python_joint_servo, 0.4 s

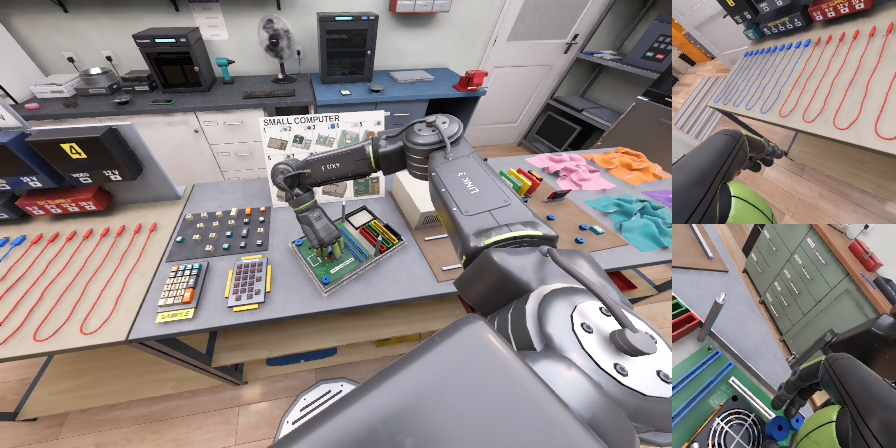R joints 93 28 -112 84 -62 100 37, 412 -182 80, 0 0 -100, -97 -26 0, 27, tips 15 26 124, 24 68 125, 6 68 125, -9 39 64, -22 39 59. L joints -11 66 40 129 54 -104 47, 349 470 219, 0 0 -100, -82 -57 1, 96, tips 15 12 123, 21 -106 124, 4 -106 125, -13 -107 122, -28 -104 102. Torso joints 467. Base. Head -28 48. Camera 92 -35 574, 59 -32 -74, -47 -88 0
right.servo_j([1.625, 0.496, -1.947, 1.461, -1.086, 1.743, 0.639])
right.gripper.move(0.027)
right.move_thumb(0.015, 0.026, 0.124)
right.move_index(0.024, 0.068, 0.125)
right.move_middle(0.006, 0.068, 0.125)
right.move_ring(-0.009, 0.039, 0.064)
right.move_little(-0.022, 0.039, 0.059)
left.servo_j([-0.197, 1.148, 0.699, 2.255, 0.943, -1.811, 0.828])
left.gripper.move(0.096)
left.move_thumb(0.015, 0.012, 0.123)
left.move_index(0.021, -0.106, 0.124)
left.move_middle(0.004, -0.106, 0.125)
left.move_ring(-0.013, -0.107, 0.122)
left.move_little(-0.028, -0.104, 0.102)
torso.move(0.467)
base.move(0.000, 0.000, 0.000)
head.move(-0.490, 0.837)

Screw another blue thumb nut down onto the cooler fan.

right.servo_j([1.676, 0.424, -2.013, 1.696, -1.454, 1.803, 0.098])
right.move_ring(-0.009, 0.040, 0.066)
right.move_little(-0.022, 0.040, 0.059)
left.servo_j([-0.206, 1.136, 0.696, 2.260, 0.930, -1.803, 0.827])
torso.move(0.472)
